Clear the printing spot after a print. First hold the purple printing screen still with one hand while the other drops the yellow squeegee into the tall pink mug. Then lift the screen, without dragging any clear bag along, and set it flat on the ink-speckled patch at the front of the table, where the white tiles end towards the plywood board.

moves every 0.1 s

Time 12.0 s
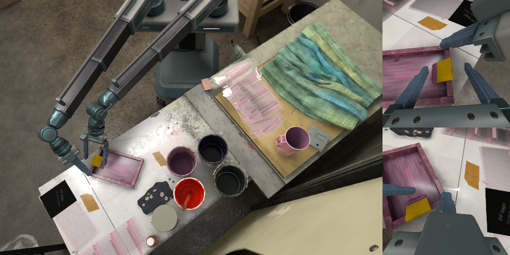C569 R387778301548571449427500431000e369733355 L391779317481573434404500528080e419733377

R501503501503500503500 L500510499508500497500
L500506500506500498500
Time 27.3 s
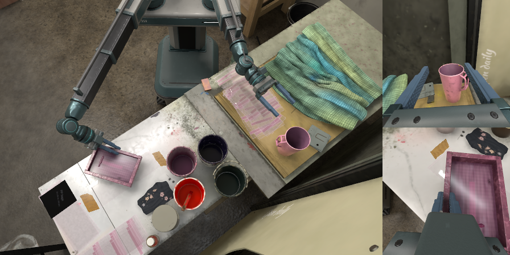C569 R418772326558580483472500404013e391722359 L593725356561505421421500439080e551722429

hold
hold
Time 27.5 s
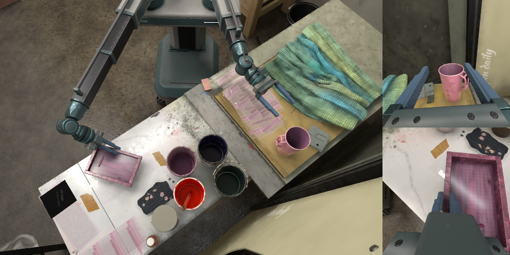C569 R418772326558580483472500404013e391722359 L593725356561505421421500439080e551722429

R508498507499502500500
R516498514499504500500
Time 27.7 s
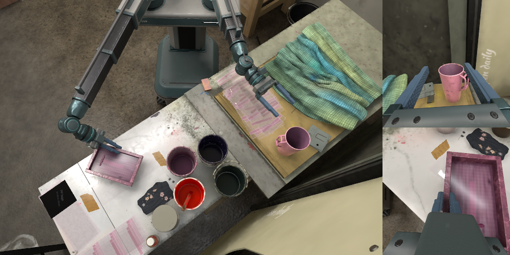C569 R420772327558580482470500405013e392722361 L593725356561505421421500439080e551722429

R525497522499506500500
R532498527500507500500
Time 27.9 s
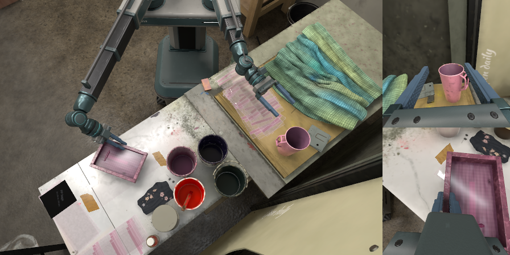C569 R426772332557580479465500406013e397722367 L593725356561505421421500439080e551722429

R537498531500508500500
R539498532500509500500
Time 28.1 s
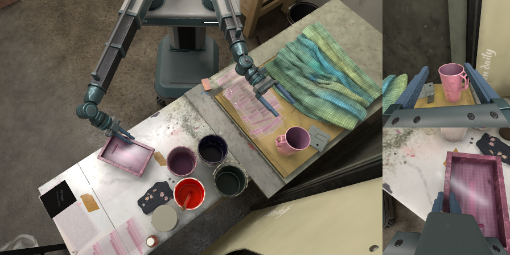C569 R434772339555580475459500409013e405722376 L593725356561505421421500439080e551722429

R540498533500510500500
R540498533500510500500
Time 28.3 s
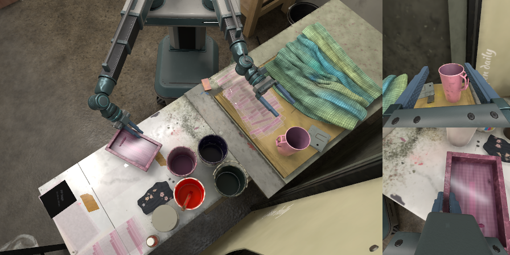C569 R443772346553580471451500413013e415722386 L593725356561505421421500439080e551722429

R540498532499509500500
R540498532499509500500
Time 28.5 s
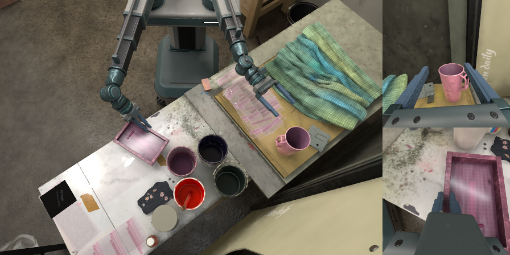C569 R452772353550580467445500416013e424722396 L593725356561505421421500439080e551722429

R541498531500510500500
R542498530500510499500
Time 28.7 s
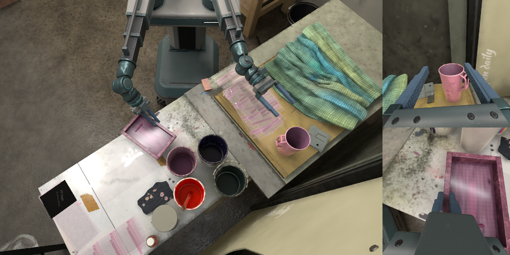C569 R462772360547580463439500421013e433722406 L593725356561505421421500439080e551722429

R544498528500510500500
R545498525500510500500
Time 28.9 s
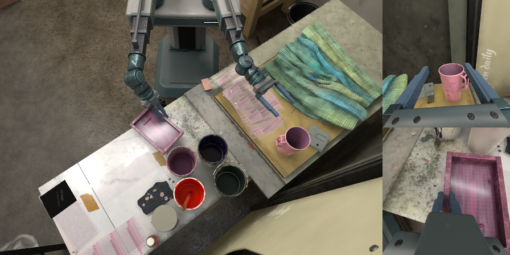C569 R472772366544580460433500426013e443722414 L593725356561505421421500438080e551722429

R546498521500510500500
R547498517499510500500
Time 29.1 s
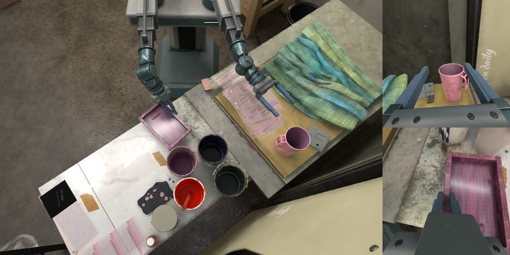C569 R482772370541580456427500432013e453722421 L593725356561505421421500438080e551722429

R544498510499509499500
R538498504500508499500
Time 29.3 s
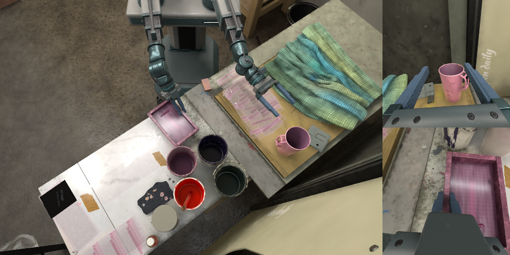C569 R491772372538580453422500437013e462722425 L593725356561505421421500439080e551722429

R529498500500506499500
R520498498499504500500
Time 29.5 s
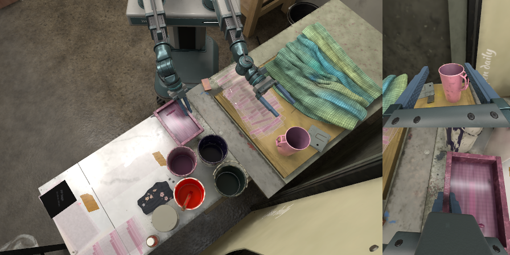C569 R497772371536580452420500441013e469722426 L593725356561505421421500439080e551722429

R509498499
hold
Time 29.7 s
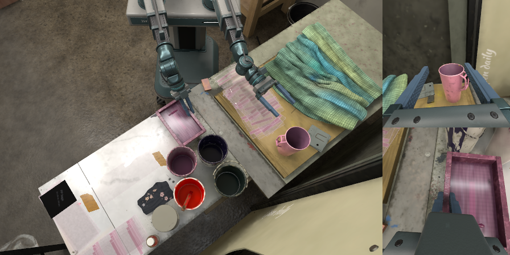C569 R499772371535580451419500441013e471722426 L593725356561505421421500439080e551722429

hold
R500499501500500500500
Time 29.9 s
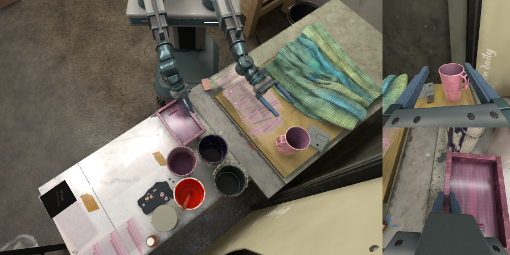C569 R499772371535580451419500441013e471722426 L593725356561505421421500439080e551722429

hold
R500501501 L500501501
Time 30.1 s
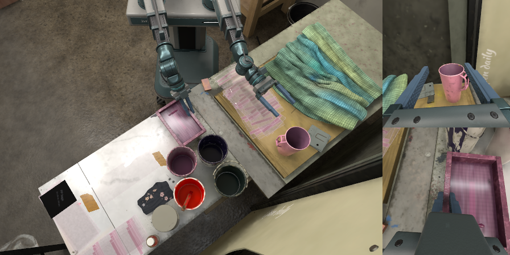C569 R499772371535580451419500441013e471722426 L593725356561505421421500439080e551722429

R499507501e500509500 L500507501e500509500
R499515501e500516500 L500515501e500516500
